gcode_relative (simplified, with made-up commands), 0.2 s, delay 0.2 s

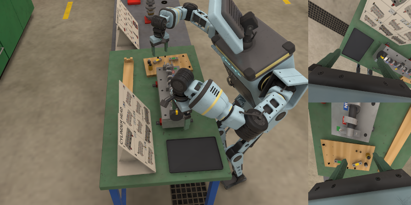R 389 -437 198, 0 0 -100, 99 15 0, 77. L 549 212 338, 0 0 -100, 0 -100 0, 110. Base. Camera 895 898 1229, -22 -66 -72, -93 36 -4

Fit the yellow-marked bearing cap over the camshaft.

T1 G91 G1 X-8.1 Y-39.6 Z-32.1 A-0.4 B0.2 C2.8 S77.4
